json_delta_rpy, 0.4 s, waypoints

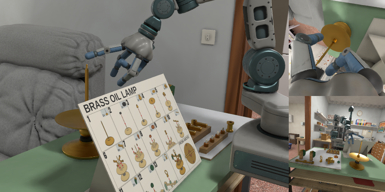R 554 145 238, 36 34 -87, -79 61 -10, 70, tips 0 -64 157, -23 0 98, 0 24 157, -126 0 136. Base. Camera -136 1074 498, 52 -81 -26, -84 -55 4

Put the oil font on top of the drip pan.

{"arm": {"position": {"x": 26.7, "y": -80.7, "z": 46.7}, "rotation": {"roll": 1.0, "pitch": 1.4, "yaw": -12.3}, "grip": 0.43, "thumb": {"thumb_x": 0.0, "thumb_y": -0.4, "thumb_z": 0.5}, "index": {"index_x": 0.0, "index_y": 0.0, "index_z": 0.7}, "middle": {"middle_x": 0.0, "middle_y": -0.1, "middle_z": 0.0}, "ring": {"ring_x": 0.1, "ring_y": 0.0, "ring_z": 0.2}}}
